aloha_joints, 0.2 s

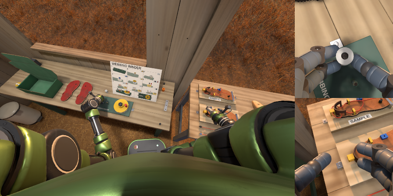R joints 76 -20 135 -117 103 -130, 320 -479 992, 65 -41 -65, -53 -85 0, 34, tips 0 -26 145, 12 25 146, -12 25 146. L joints 23 -10 112 28 -59 94, 509 393 868, 39 44 -81, 72 -70 -3, 12, tips 0 17 145, 12 -14 147, -12 -11 146. Torso joints 649. Base. Head -4 62. Camera 96 -4 1636, 47 -3 -88, -7 -100 0
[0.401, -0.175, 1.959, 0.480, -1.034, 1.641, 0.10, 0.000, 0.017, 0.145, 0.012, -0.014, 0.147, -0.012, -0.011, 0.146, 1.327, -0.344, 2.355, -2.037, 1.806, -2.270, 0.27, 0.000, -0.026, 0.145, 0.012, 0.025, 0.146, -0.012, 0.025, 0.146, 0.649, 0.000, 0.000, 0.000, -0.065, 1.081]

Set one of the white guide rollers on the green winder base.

[0.401, -0.179, 1.902, 0.499, -0.980, 1.606, 0.00, 0.000, 0.007, 0.141, 0.012, -0.005, 0.144, -0.012, -0.003, 0.143, 1.327, -0.344, 2.355, -2.037, 1.806, -2.270, 0.27, 0.000, -0.026, 0.146, 0.012, 0.025, 0.146, -0.012, 0.026, 0.146, 0.649, 0.000, 0.000, 0.000, -0.065, 1.081]
